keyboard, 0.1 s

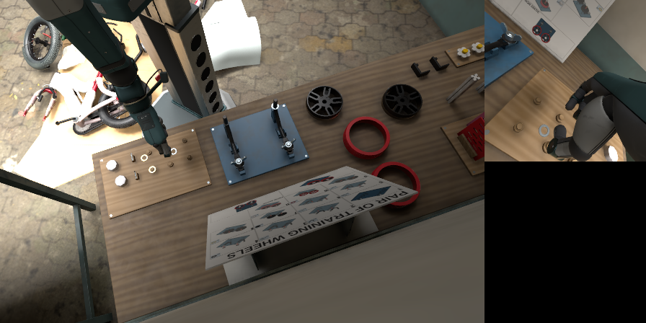R -270 757 336, 5 100 2, 29 0 -96, 17, tips 17 24 107, 17 70 108, 6 44 74. Base. Camera 825, -7 94 34, 100 7 0

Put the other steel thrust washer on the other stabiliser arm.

> x1
